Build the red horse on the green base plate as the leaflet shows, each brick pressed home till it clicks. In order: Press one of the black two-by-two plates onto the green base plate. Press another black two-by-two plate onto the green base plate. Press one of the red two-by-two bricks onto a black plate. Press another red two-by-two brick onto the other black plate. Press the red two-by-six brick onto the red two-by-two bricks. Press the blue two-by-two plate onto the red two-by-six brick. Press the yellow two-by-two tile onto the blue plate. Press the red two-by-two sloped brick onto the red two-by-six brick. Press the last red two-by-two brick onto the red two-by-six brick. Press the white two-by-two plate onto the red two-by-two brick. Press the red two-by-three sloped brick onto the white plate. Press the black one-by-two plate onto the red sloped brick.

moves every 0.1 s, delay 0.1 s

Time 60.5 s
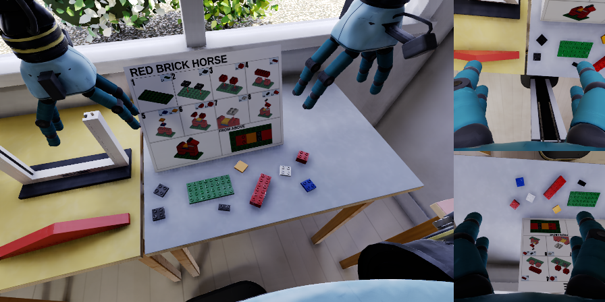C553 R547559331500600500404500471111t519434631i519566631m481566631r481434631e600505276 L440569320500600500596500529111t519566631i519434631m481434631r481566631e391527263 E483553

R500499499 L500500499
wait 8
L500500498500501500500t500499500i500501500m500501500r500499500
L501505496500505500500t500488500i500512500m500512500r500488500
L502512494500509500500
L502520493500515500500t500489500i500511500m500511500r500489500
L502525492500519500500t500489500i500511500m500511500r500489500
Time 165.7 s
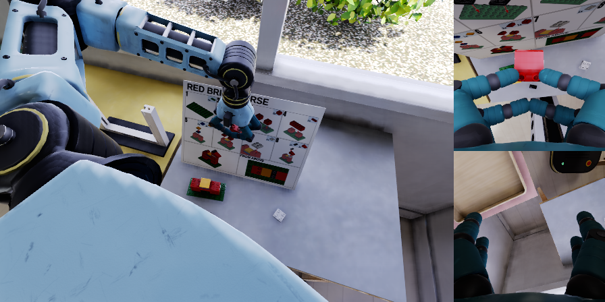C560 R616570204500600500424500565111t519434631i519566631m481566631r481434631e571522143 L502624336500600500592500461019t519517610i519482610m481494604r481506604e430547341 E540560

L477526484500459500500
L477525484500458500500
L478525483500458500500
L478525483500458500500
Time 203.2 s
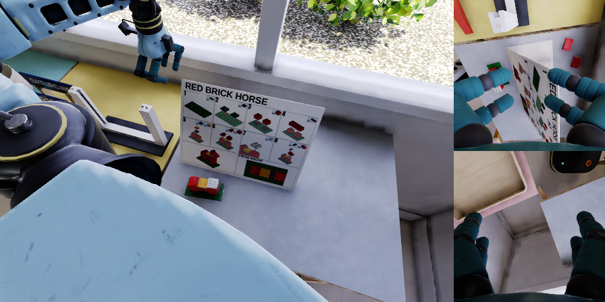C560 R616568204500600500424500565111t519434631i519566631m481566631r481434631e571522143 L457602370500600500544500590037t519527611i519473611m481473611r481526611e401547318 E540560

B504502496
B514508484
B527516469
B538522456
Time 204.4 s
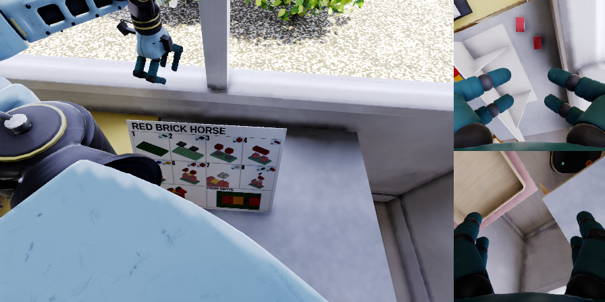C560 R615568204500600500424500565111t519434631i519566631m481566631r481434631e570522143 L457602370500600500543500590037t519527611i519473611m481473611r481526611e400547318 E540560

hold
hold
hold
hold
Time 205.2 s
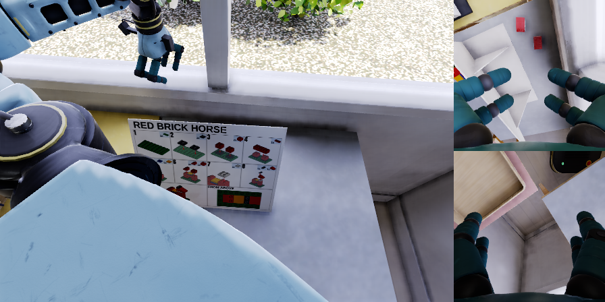C560 R616568204500600500424500565111t519434631i519566631m481566631r481434631e571522143 L457602370500600500543500590037t519527611i519473611m481473611r481526611e401547319 E540560

L497516500
L493532499
L489548498
L488556497
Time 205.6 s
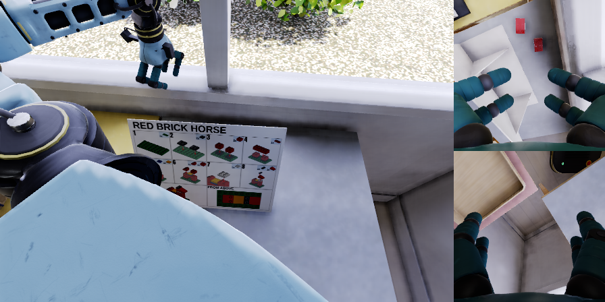C560 R616568204500600500424500565111t519434631i519566631m481566631r481434631e571522143 L456609370500600499543501590037t519527611i519473611m481473611r481526611e401547318 E540560

L487561497
L488562496
L488563496
L490563495
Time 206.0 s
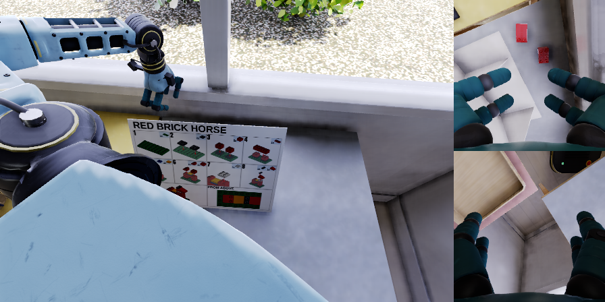C560 R616568204500600500424500565111t519434631i519566631m481566631r481434631e571522143 L452631370500600499543501590037t519527611i519473611m481473611r481526611e401548319 E540560

L492563493
L494562492
L497558491
L498552491
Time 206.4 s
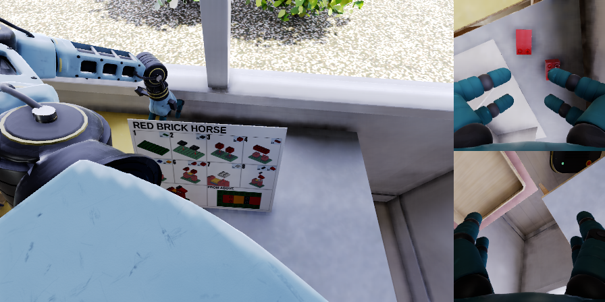C560 R616568204500600500424500565111t519434631i519566631m481566631r481434631e571522143 L449653368500600499543501590037t519527611i519473611m481473611r481526611e406551324 E540560

L500543493
L500533495
L500520497
hold
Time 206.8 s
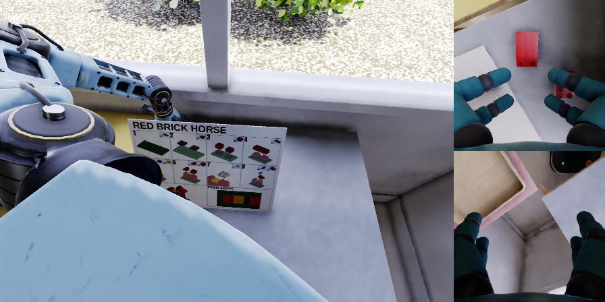C560 R616568204500600500424500565111t519434631i519566631m481566631r481434631e571522143 L449668365500600499543501590037t519527611i519473611m481473611r481526611e411557329 E540560

hold
hold
L499506498
L499513498501501500500
L499517498
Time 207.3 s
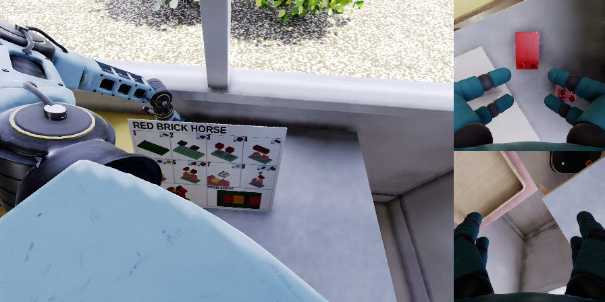C560 R616568204500600500424500565111t519434631i519566631m481566631r481434631e571522143 L449670365500600500543500590037t519527611i519473611m481473611r481526611e412558330 E540560

L499517498e510506507
L499514498
L500511499
L500506499
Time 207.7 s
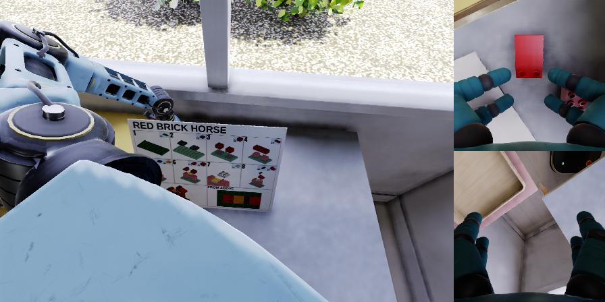C560 R616568204500600500424500565111t519434631i519566631m481566631r481434631e571522143 L449676365500600500544500590037t519527611i519473611m481473611r481526611e416560331 E540560

hold
hold
hold
Lt500490498i500510498m500510498r500491498
hold
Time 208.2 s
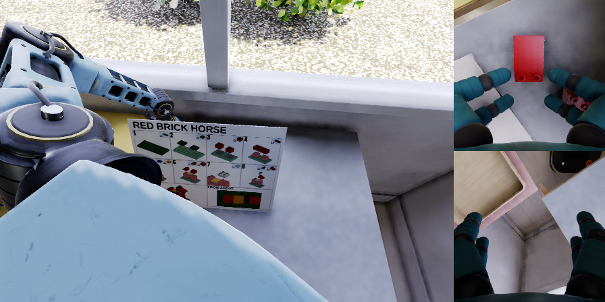C560 R616568204500600500424500565111t519434631i519566631m481566631r481434631e571522143 L449677365500600500544500590037t519527611i519473611m481473611r481526611e417561332 E540560

Lm500509498r500492498
Lt500494499i500506499m500506499r500494499
Lt500495499i500505499m500505499r500494499
Lt500495497i500507496m500506496r500494496
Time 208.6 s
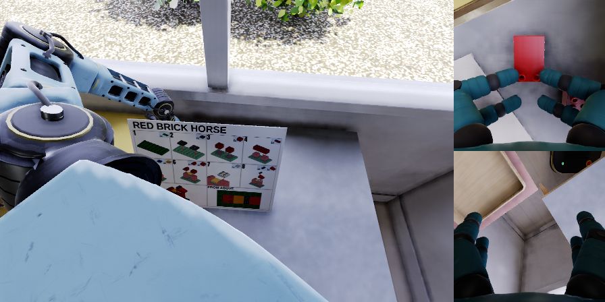C560 R616568204500600500424500565111t519434631i519566631m481566631r481434631e571522143 L449677365500600501544500590020t519517610i519481610m481484609r481517609e416561332 E540560

Lt500491493i500514490m500511492r500489492
Lt500488490i500519485m500514488r500486488
Lm500510491r500490491
Lt500486490i500520484m500507496r500493496
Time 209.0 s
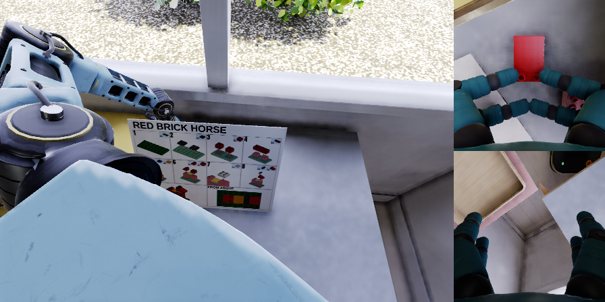C560 R616568204500600500424500565111t519434631i519566631m481566631r481434631e571522143 L449677365500600500544500590019t519517610i519481610m481494602r481506602e416561332 E540560

Lm500505499r500495499
L499499500
L499494500
L499487500t500487491i500520485
L500475501t500488492i500519486m500504497r500496497
L500463502i500518487m500503497r500497497
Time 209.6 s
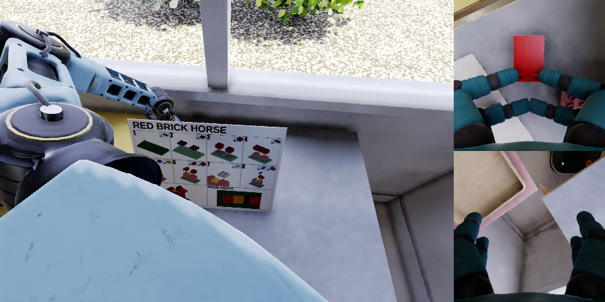C560 R616568204500600500424500565111t519434631i519566631m481566631r481434631e571522143 L448676365500600501544499590019t519517609i519481610m481494604r481506604e415560331 E540560

L499453504t500489493m500503498
L500445506i500517488m500502498r500498498
L502441507
L506440506
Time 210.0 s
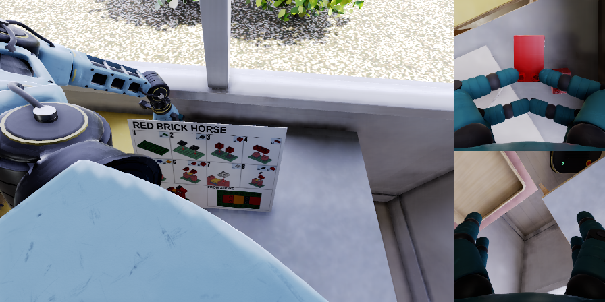C560 R616568204500600500424500565111t519434631i519566631m481566631r481434631e571522143 L448661367500600501544499590019t519517609i519481610m481494604r481506604e408554326 E540560

L509440505
L513440504
L516441502499506500500
L518444499499516500500
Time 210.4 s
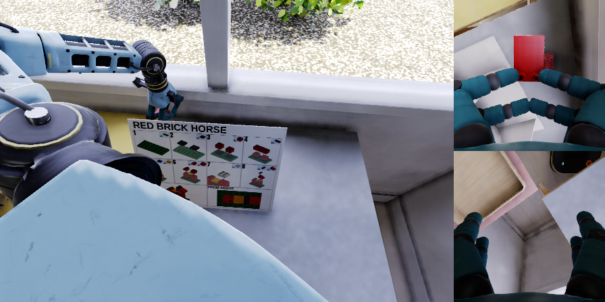C560 R616568204500600500424500565111t519434631i519566631m481566631r481434631e571522143 L451639369500600501544499590019t519517609i519481610m481494604r481506604e403549321 E540560

L519447495499528501500
L521449493499535501500
L521451490499532501500
L522451488499521500500
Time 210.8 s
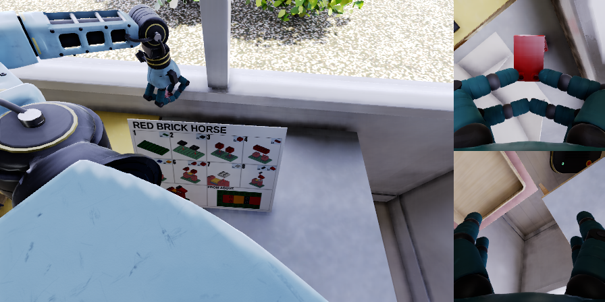C560 R616568204500600500424500565111t519434631i519566631m481566631r481434631e571522143 L458620368500600501567499575019t519517609i519481610m481494604r481506604e402547319 E540560

L521455487
L519460488500504500500
L514471491
L508484494
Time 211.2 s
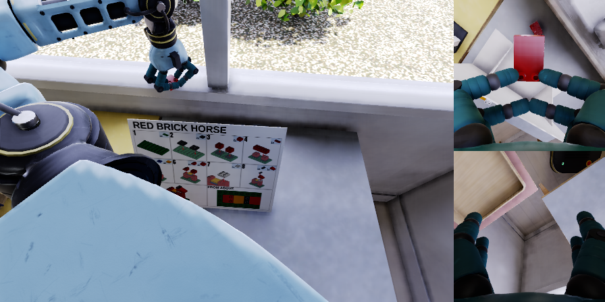C560 R616568204500600500424500565111t519434631i519566631m481566631r481434631e571522143 L465604364500600501579499561019t519517609i519481610m481494604r481506604e402547320 E540560

L503494497
hold
hold
B499499501
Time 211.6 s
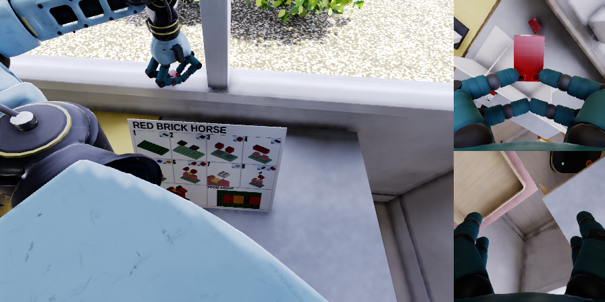C560 R616568204500600500424500565111t519434631i519566631m481566631r481434631e571522143 L467600363499600501580500561019t519517609i519481610m481494604r481506604e403547321 E540560

B492495508
B480488520
B467480533
B459474542
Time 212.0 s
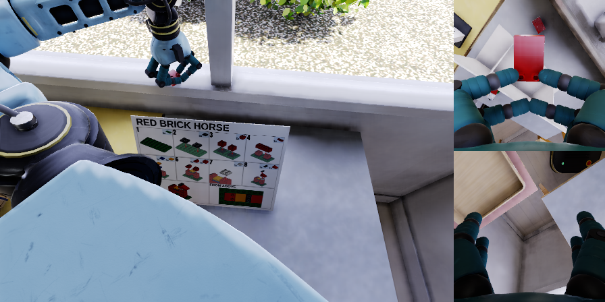C560 R615568204500600499424500565111t519434631i519566631m481566631r481434631e570521140 L467601362499600500580500561019t519517609i519481610m481494604r481506604e402547318 E540560

B455472545
Lt500490494i500518487 B458473542
B465478535
L504502505499500500500 B477486524
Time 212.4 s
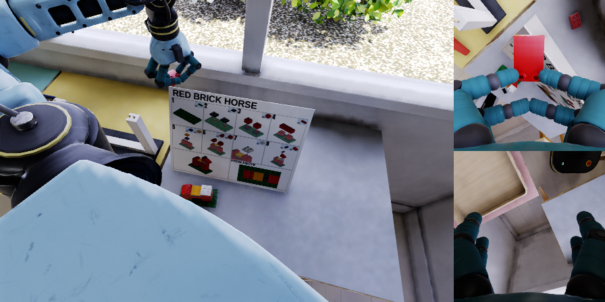C560 R616568204500600500424500565111t519434631i519566631m481566631r481434631e572522145 L467600363500600501580499561019t519517609i519481610m481494604r481506604e404547323 E540560

hold
L500503507
L499503506
hold
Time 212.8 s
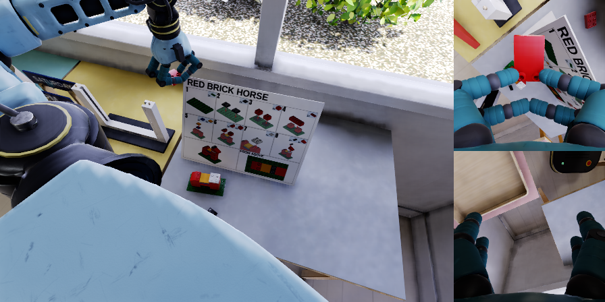C560 R616568205500600500424500565111t519434631i519566631m481566631r481434631e572522144 L467600363500600501580500561019t519517610i519482610m481494604r481506604e403547322 E540560

hold
hold
hold
hold
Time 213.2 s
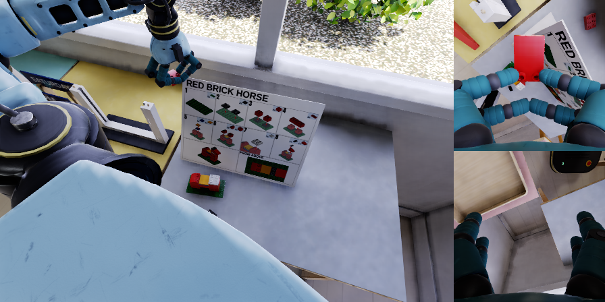C560 R616568204500600500424500565111t519434631i519566631m481566631r481434631e571522143 L467600363500600501580500561019t519517610i519482610m481494604r481506604e403547321 E540560

hold
hold
hold
hold
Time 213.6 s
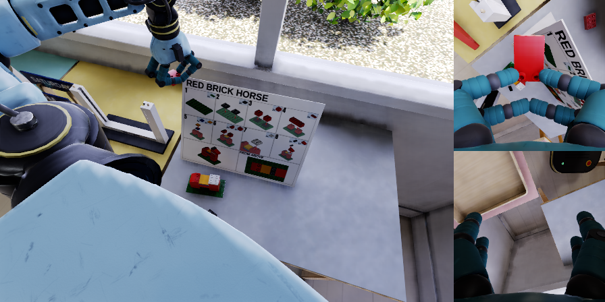C560 R616568204500600500424500565111t519434631i519566631m481566631r481434631e571522143 L467600363500600500580500561019t519517610i519482610m481494604r481506604e403547321 E540560

L505508489500506500500
L510518481500513500500
L514525475500525500500
L514526474500534500500
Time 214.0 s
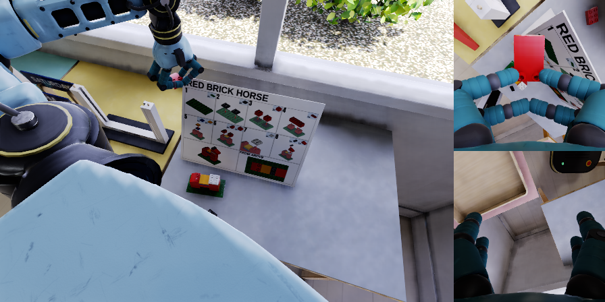C560 R616568204500600500424500565111t519434631i519566631m481566631r481434631e571522143 L469603360500600501583500555019t519517610i519482610m481494604r481506604e403547321 E540560

L514526473500540500500
L514526473500542500500
L513526473500543500500
L513526473500543499500
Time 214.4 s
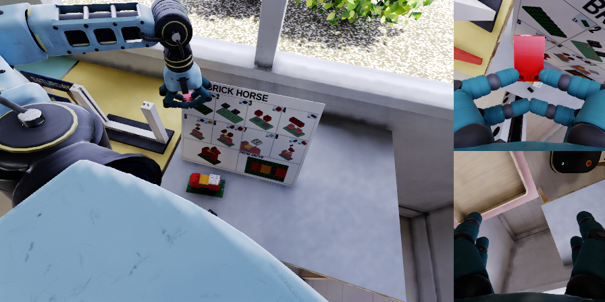C560 R616568204500600500424500565111t519434631i519566631m481566631r481434631e571522143 L474613351499600501599501514019t519517610i519482610m481494604r481506604e404548322 E540560

L512527473499542499500
L511527473499542499500
L510527473500542500500
L509528473500542500500
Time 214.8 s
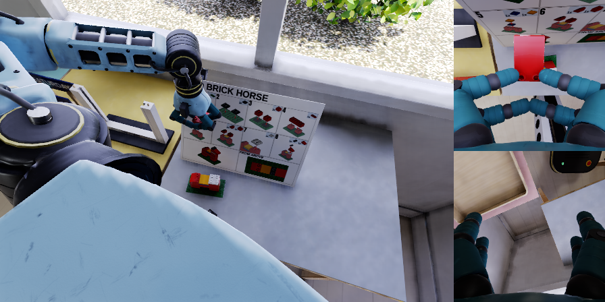C560 R616568204500600500424500565111t519434631i519566631m481566631r481434631e571522143 L478622342500600500592500462019t519517610i519482610m481494604r481506604e406549325 E540560

L509528473500542500500
L507528473500542500500
L506528473500542499500
L504529473500543499500
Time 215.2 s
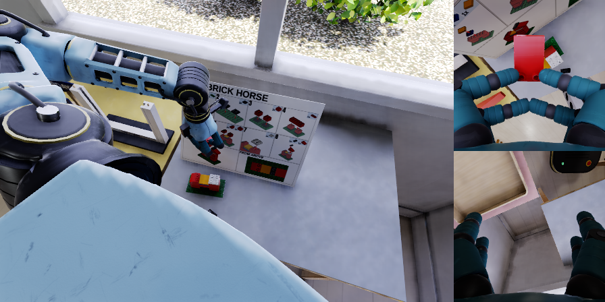C560 R616568204500600500424500565111t519434631i519566631m481566631r481434631e571522143 L482632332499600501561501421019t519517610i519482610m481494604r481506604e410553328 E540560

L502529473499543500500
L500529474500542500500
L499529480500538500500e510510507
L499526487500532499500
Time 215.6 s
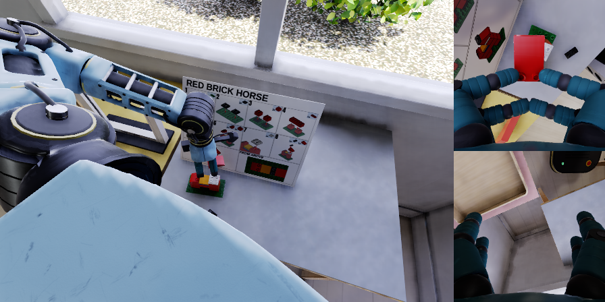C560 R616568204500600500424500565111t519434631i519566631m481566631r481434631e571522143 L483643323500600500513500401019t519517610i519482610m481494604r481506604e413558331 E540560

L499517494500521500500
L499508497
hold
hold
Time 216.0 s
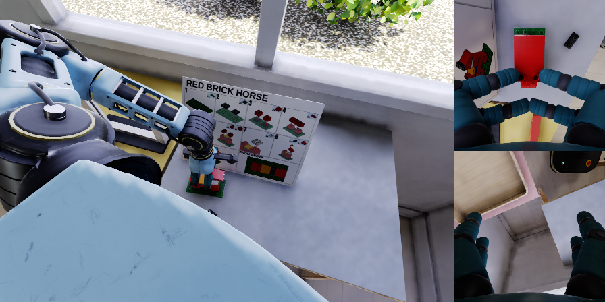C560 R616568204500600500424500565111t519434631i519566631m481566631r481434631e571522143 L483650320500600501483501401019t519517610i519482610m481494604r481506604e416560332 E540560

hold
L499506500500499501500
L499512501500499502500
L499515501
L499513500
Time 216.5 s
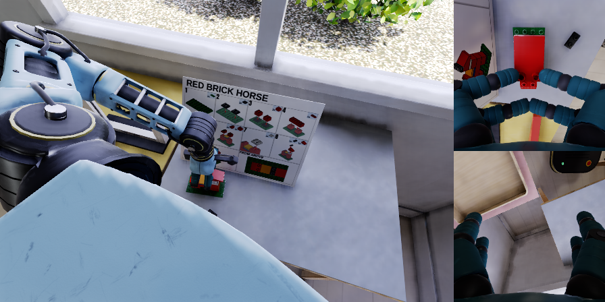C560 R616568204500600500424500565111t519434631i519566631m481566631r481434631e571522143 L483652320499600500483500401019t519517610i519482610m481494604r481506604e417561333 E540560

L500510499
L499507499t500490495i500517486
L499504499
L499503500
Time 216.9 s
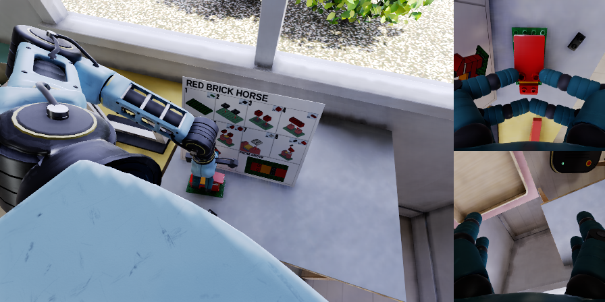C560 R616568204500600500424500565111t519434631i519566631m481566631r481434631e571522143 L483656320498600500484500401019t519517610i519482610m481494604r481506604e419563334 E540560

L500503500m500502499
L500503500i500515489r500499499
L499504500m500501499
L499506500i500514490
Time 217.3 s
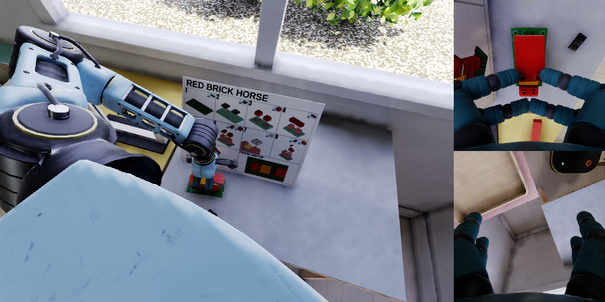C560 R616568204500600500424500565111t519434631i519566631m481566631r481434631e571522143 L483657320498600500484500401019t519518611i519483609m481494604r481506604e419564334 E540560

L499508500
L499509500
L499510500
L499511500t500488491i500517490m500504497r500496497
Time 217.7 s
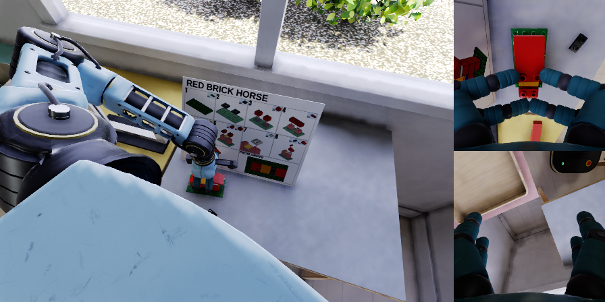C560 R616568204500600500424500565111t519434631i519566631m481566631r481434631e571522144 L483658320499600501484500401019t519518610i519482608m481494604r481507604e420564334 E540560

L499511500t500488492i500519488m500505496r500495496
Lt500487492i500521487m500506495r500494495
hold
Lm500505496
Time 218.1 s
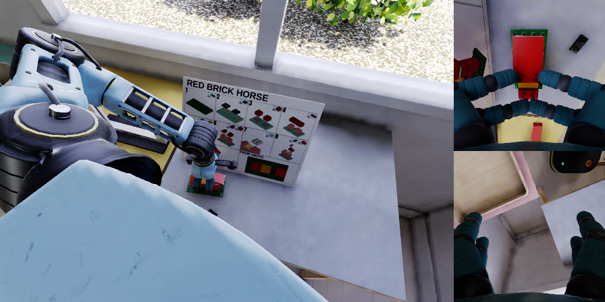C560 R616568205500600500424500565111t519434631i519566631m481566631r481434631e571522144 L483659321500600501484501401020t519516608i519480608m481495603r481506603e420564334 E540560

hold
L499508501t500490494i500516491m500504497r500496497
L499503501t500497498i500506497m500501499r500499499
L499497501t500501500i500499500m500499500r500501500
L499495501t500503500i500497500m500497500r500503500
L499492500t500505500i500495501m500495500r500505500
L499485498t500509503i500491505m500484505r500516505
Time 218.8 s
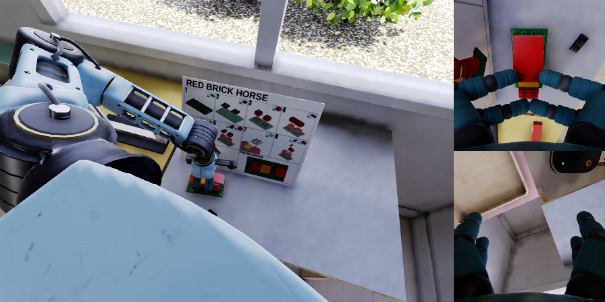C560 R616568204500600500424500565111t519434631i519566631m481566631r481434631e571522143 L483658320498600501484500401021t519517608i519480608m481493603r481507604e419564333 E540560

L500478496501498500500i500495503m500483506r500516506
L502481492501487501500m500486506r500514506
L503491488500476501500t500502501m500492504r500508504
L504500485500467501500m500496502
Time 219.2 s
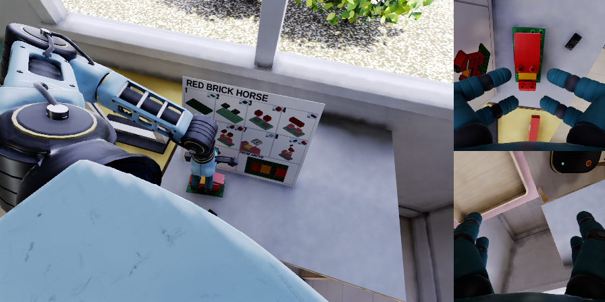C560 R616568204500600500424500565111t519434631i519566631m481566631r481434631e571522143 L483652319498600501488501401036t519526611i519473611m481478609r481522609e418562333 E540560

L504504484500464500500
L505505483500463500500m500498501r500502501
L504505483500463500500
L504505483500463500500r500501500e509509503
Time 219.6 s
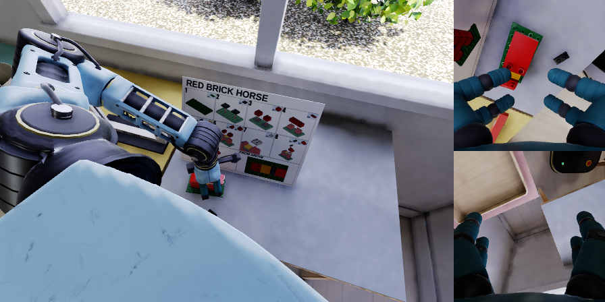C560 R616568204500600500424500565111t519434631i519566631m481566631r481434631e571522143 L485653314497600500530501404037t519527611i519473611m481474611r481526611e420565334 E540560

L504505484501463500500
L504505483501463500500
L504505484501462500500
L504505483500462500500
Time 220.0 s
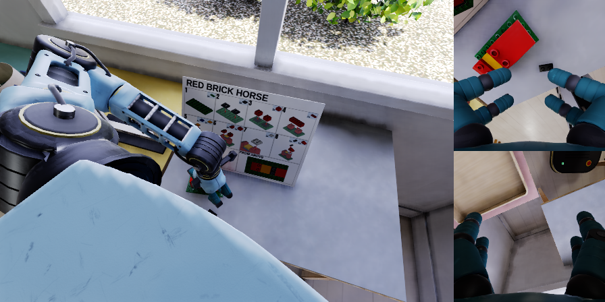C560 R616568204500600500424500565111t519434631i519566631m481566631r481434631e571522143 L486654308497600500569502427037t519527611i519473611m481473611r481527611e423568335 E540560

L503506484500462500500
L503507484500463500500
L503508485501463500500
L503509486501463500500
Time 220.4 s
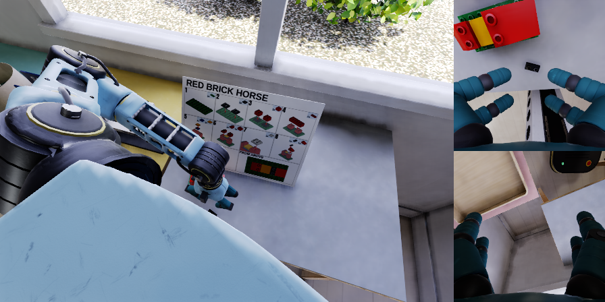C560 R616568204500600500424500565111t519434631i519566631m481566631r481434631e571522143 L488656302497600498594502466037t519527611i519473611m481473611r481527611e425573334 E540560

L503511487501463499500
L503512488501463499500
L502513489500463499500e505512495
L502514491500463500500
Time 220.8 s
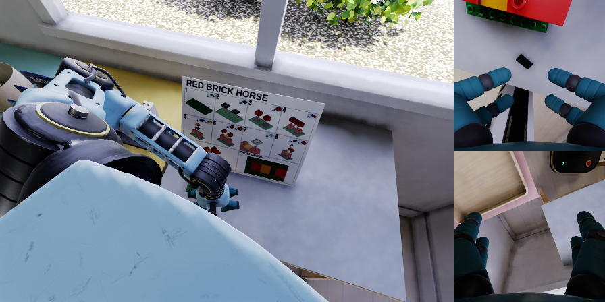C560 R616568204500600500424500565111t519434631i519566631m481566631r481434631e571522143 L489660298498600499599502511037t519527611i519473611m481473611r481527611e427578332 E540560

L501515492501463500500
L501516494501463499500
L500517495501463499500
L500518497501469499500
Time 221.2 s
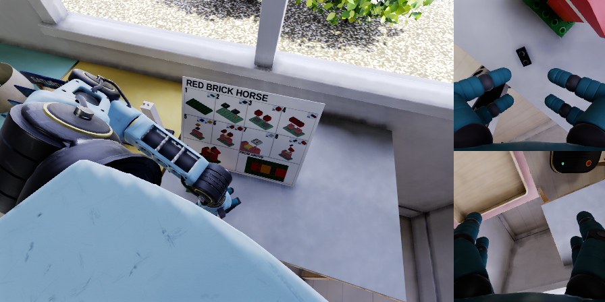C560 R616568204500600500424500565111t519434631i519566631m481566631r481434631e571522143 L490666295499600499584501554037t519527611i519473611m481473611r481527611e428583330 E540560

L499518498500476500500
L499512499500486500500
hold
hold
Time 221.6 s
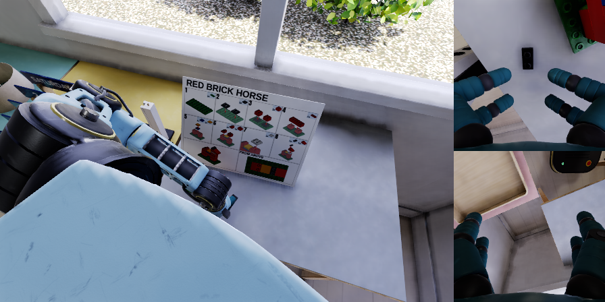C560 R616568204500600500424500565111t519434631i519566631m481566631r481434631e571522143 L490672294500600499563501578037t519527611i519473611m481473611r481527611e428587327 E540560

L499500500
hold
L499501500t500497498i500503498m500503498r500497498
L499506500
L499511499501500499500t500497498r500497498
L499514499t500496500i500503499m500503499r500496499
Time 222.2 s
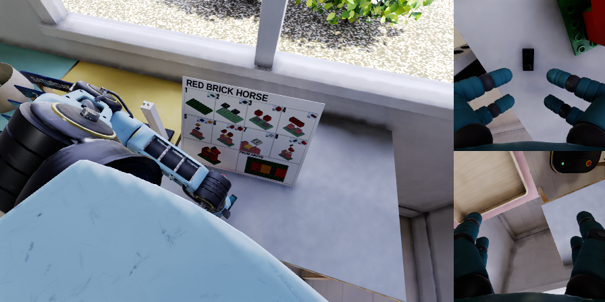C560 R616568204500600500424500565111t519434631i519566631m481566631r481434631e571522143 L490672294500600499562501578033t519525610i519475610m481475610r481525610e428587327 E540560

L499514499t500499500i500501500m500501500r500499500
L499513499t500495497i500507496m500507496r500493496
L499512500t500499500i500501500m500501500r500499500
L499510500t500496498i500506497m500507497r500493497
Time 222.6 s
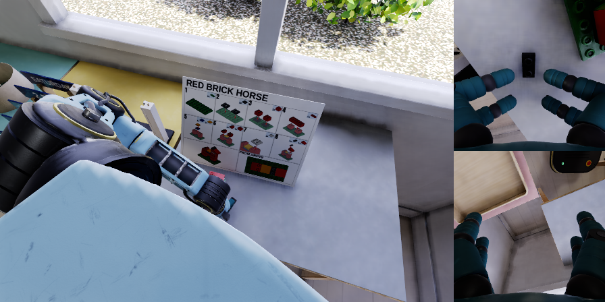C560 R616568204500600500424500565111t519434631i519566631m481566631r481434631e571522143 L490677294500600500562500578027t519521609i519478609m481478609r481522609e429589326 E540560

L499508500t500501501i500499501m500499501r500501501
L500505500t500501501i500499501r500501501
hold
hold
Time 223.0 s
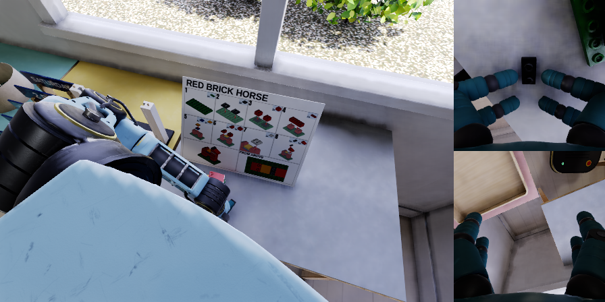C560 R616568204500600500424500565111t519434631i519566631m481566631r481434631e571522143 L490681294500600500562500578023t519520608i519480608m481480608r481519608e429590325 E540560

L499500500
hold
Lt500495500i500505500m500505500r500495500
hold
Lt500495500
Lt500495500i500505500m500505500r500495500
